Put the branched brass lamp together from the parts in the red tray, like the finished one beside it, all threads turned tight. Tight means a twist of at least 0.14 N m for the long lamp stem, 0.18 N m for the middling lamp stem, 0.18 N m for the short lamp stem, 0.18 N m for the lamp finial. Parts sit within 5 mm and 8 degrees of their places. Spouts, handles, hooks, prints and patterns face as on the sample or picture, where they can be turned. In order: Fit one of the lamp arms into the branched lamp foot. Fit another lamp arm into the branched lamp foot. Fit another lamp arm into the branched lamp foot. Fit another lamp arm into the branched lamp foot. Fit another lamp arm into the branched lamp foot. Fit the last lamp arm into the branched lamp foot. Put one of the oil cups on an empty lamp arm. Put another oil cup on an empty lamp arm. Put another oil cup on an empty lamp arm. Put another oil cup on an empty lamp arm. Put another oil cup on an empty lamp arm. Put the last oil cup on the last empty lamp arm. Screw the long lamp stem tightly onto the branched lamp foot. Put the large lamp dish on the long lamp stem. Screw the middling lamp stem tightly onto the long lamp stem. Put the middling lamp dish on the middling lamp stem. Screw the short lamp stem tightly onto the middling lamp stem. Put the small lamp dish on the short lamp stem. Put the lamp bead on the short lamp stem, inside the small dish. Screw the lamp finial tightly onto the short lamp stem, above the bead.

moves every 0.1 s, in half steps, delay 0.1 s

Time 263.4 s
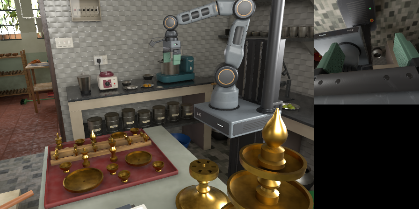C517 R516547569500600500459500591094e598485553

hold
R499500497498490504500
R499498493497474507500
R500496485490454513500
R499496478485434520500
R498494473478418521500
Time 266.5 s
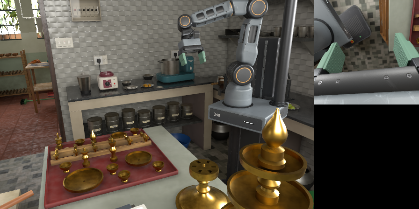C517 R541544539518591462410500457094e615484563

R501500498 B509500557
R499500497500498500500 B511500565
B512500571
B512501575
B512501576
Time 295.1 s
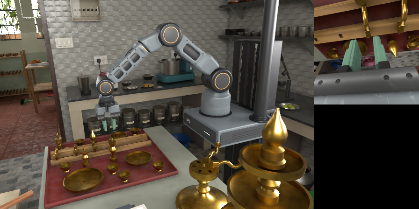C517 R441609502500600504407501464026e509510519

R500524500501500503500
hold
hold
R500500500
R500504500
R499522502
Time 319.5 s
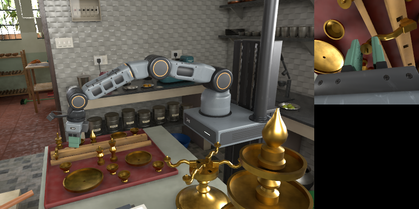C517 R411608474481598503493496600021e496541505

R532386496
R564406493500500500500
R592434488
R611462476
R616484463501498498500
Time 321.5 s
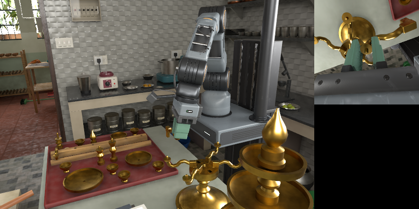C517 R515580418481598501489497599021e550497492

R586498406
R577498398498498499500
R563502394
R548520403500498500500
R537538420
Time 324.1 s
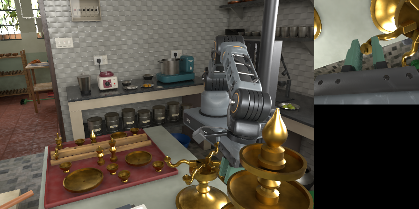C517 R541594385482598500485498599021e558523466

R500504500
hold
hold
R500502500500500500510
hold
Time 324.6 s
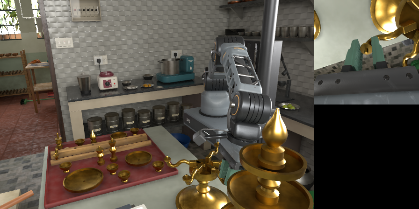C517 R541595385481598500485497599021e558523466

hold
hold
hold
hold
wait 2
R500478500
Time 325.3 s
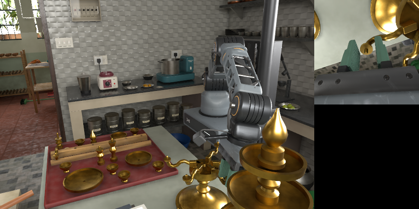C517 R541596385481598500485497599031e558523465

R496454500500498500503
R473436502502486501500
R446432505506472502500
R410452507508456506500
R384482511512440507500
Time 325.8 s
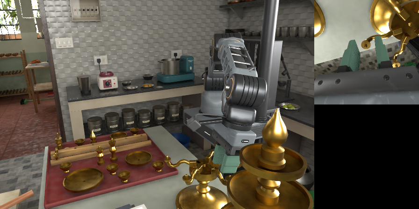C517 R535583385481598499475496597031e556520468

R373500522516434509500
R374504535515432511500
R380502546515432511500
R382502552518432510500
R383504554519434511500
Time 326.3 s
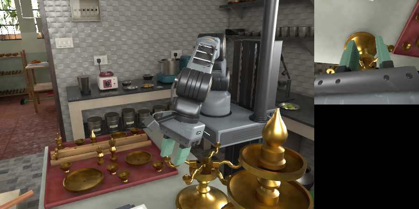C517 R502581391473596498426481564034e543520471

R384504557521436511500
R387502560521436511500
R388504563521434511500
R387504565523436512500
R387504565525436513500
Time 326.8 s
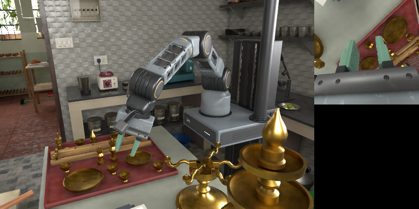C517 R470583406465593496407465505034e531518479

R390504564525438513500
R391504566528438512500
R390502568528438512500
R392504569529438513500
R393504572529438513500
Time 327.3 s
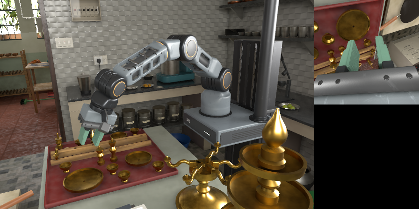C517 R439584424457590495426461445034e519522486

R395504572531440513500
R398504576531440513500
R402504582533440514500
R409504589535440515500
R418510593536442513500
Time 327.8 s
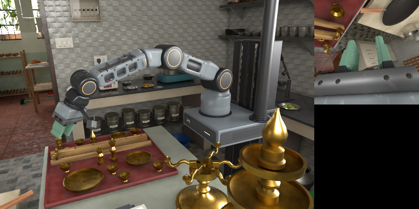C517 R410585444449586493474477406034e506531494

R433538589532450512500
R450572576527458509500
R470592550518472508500
R484594526509486504500
R496576509
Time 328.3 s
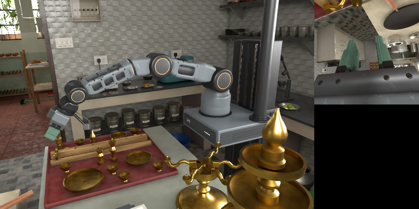C517 R393598465443582492517503401034e497540503

R499550502
R501524498
hold
hold
hold
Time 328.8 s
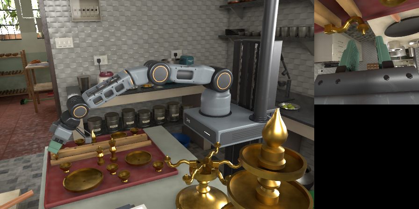C517 R393610466443582492519504402034e495546503

hold
R503522503
R503544508501500503500
R501548507
R499536502
R499518502
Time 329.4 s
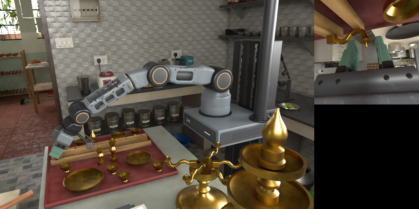C517 R393618467442581493519505402034e495549503

R500506500
hold
R500500500500500500466
R500500500
hold
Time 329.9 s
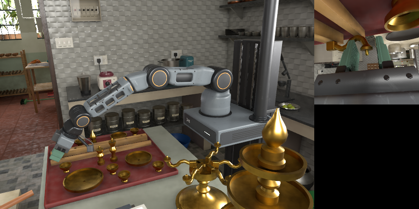C517 R393620467442581493519505402034e495551503

hold
hold
hold
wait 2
R500480500
R500456500
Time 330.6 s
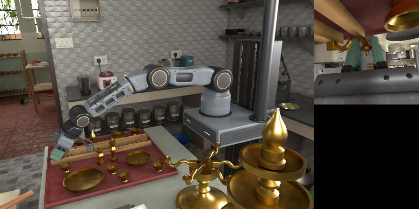C517 R393620467442581493519505402021e495551503

R500426500
R506406501500506500500
R534402493500526500500
R564412484501546498500
R590428478501564498500
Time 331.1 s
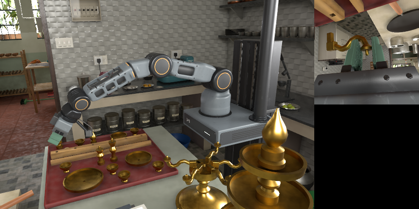C517 R396601467441581497511504401021e499536503

R603446477500576500500
R613462475500584500500
R618470473501586498500
R621476472503586499500
R624482470502588501500
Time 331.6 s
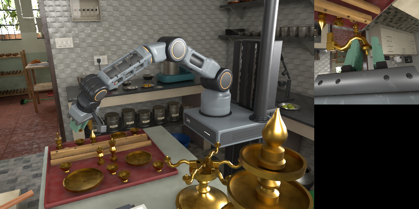C517 R427586460457582538438503422021e514522491

R626486469500588500500
R627488468501588498500
R628490466501588498500
R630494462501588498500
R628494461500590500500
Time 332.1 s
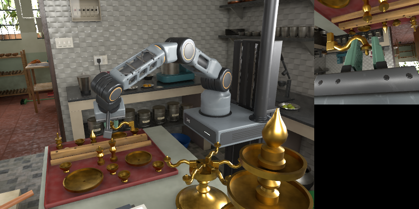C517 R458582453493582557402503483021e519523484

R628494461500590500500
R628494459501588498500
R627496457501588498500
R626500456501588498500
R622504454498588499500
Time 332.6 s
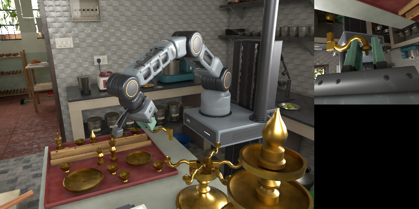C517 R493581443536582545420503560021e525517484

R611512459498580499500
R591520465501568498500
R555530478501544498500
R522532490
R506522496498506499500
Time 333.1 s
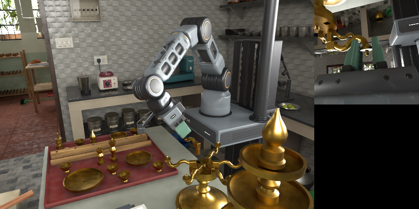C517 R519585434556582514472503596021e534506489

hold
R500500500500500500500
hold
hold
hold
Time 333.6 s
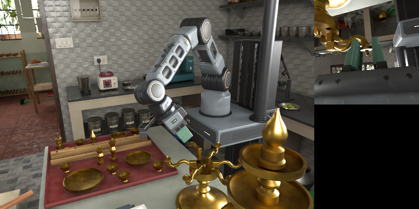C517 R519587434557581513474503597021e534507488

R498504499
R495506496500498500500
R495508496
R498508499
R499510502
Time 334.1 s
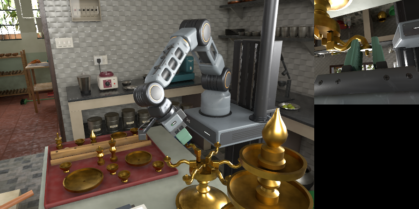C517 R519589433557581513473503596021e533508487

R499510502
R500510500
R500510500
R500510500
R500510500
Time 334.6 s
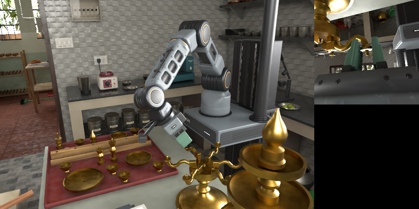C517 R519592433557581513473503596021e532509486

R500510500
R500510500
R500510500
R499508502
R499506502
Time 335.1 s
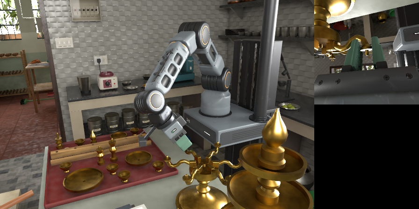C517 R519595433557581513473503596021e532510485

hold
hold
hold
R500502500502500501510
hold
hold
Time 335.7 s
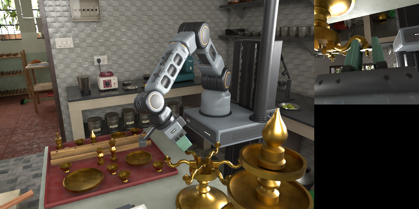C517 R519595433557581513473504596021e532510485

hold
hold
hold
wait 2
R500478500
R497456503499500502526
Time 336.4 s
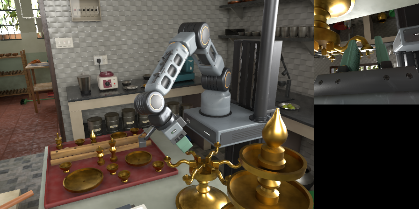C517 R519595433557581513473503596031e532510485

R475444509495496507500
R445448516490488513500
R411480525484482522500
R387516534482476527500
R378536537481474529500
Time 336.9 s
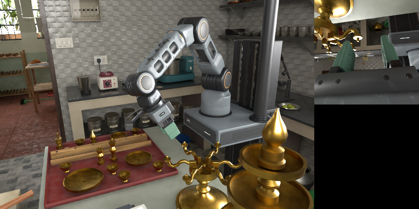C517 R504585437545589510463508593055e531506491

R378542537483472530500
R380548536485472530500
R381552534487472531500
R383560535488472532500
R390566533490474528500
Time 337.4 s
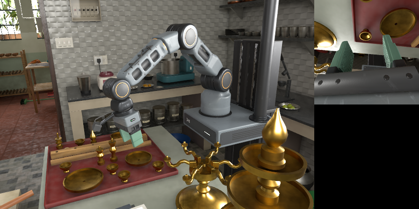C517 R471597446517598504439508579057e521511494

R408574526492478525500
R431578518496484520500
R463566510497490512500
R488548503
R500526500499500502500
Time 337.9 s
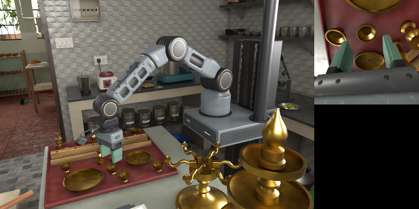C517 R452615451500600500427501568057e511522494

hold
hold
R500500500
R500504500
R500522500
R502540501
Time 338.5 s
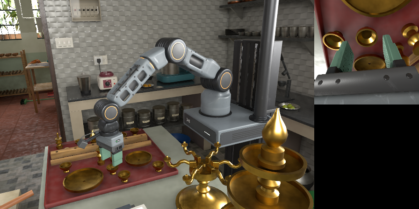C517 R452618451500600500427500568057e510524493

R502542501
R500532500
R500518500
R500506500
hold
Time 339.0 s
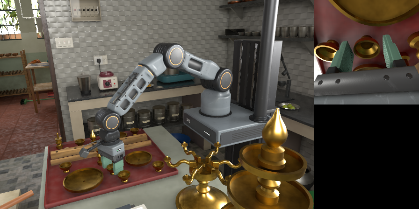C517 R452627451500600500427500568057e508528492

R499500502500500500460
R499500502500500500460
R500500500500500500460
hold
hold
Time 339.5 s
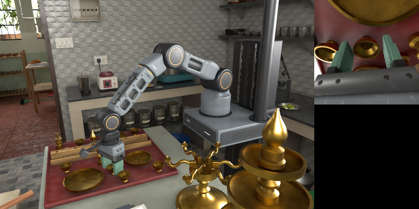C517 R452627451500600500427500568055e508528492

R500500500500500500460
R500500500500500500490
R500500500500500500490
R500500500500500500490
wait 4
R500478500
R503452499
